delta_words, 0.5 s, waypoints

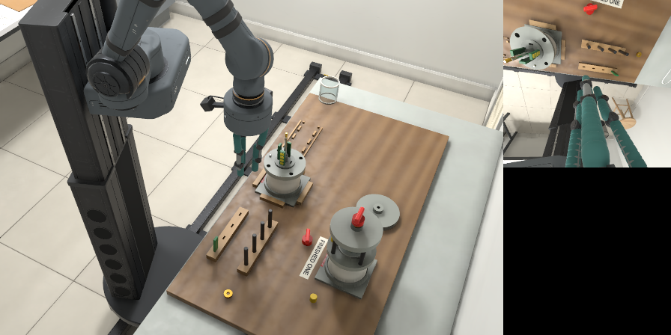R -13 847 827, -3 100 2, 42 4 -91, 26. Base. Camera 1070, 0 72 70, 100 0 0

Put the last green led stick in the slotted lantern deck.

R left 72 down 80 near 91 tipaway 1 ccw 35 B500500500
